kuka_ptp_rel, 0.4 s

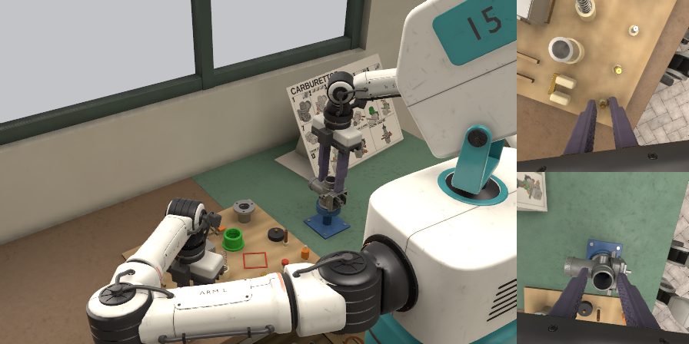R joints 110 18 -116 76 -66 77 -45, 535 -100 141, 0 1 -100, -100 -10 0, 49. L joints 82 71 -93 113 -97 81 -11, 399 343 33, 0 0 -100, -80 -60 0, 22. Torso joints 386. Base. Camera -355 613 914, 73 -41 -55, -49 -87 1

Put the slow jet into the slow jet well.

R: GRIP(0.1)
L: GRIP(0.0)
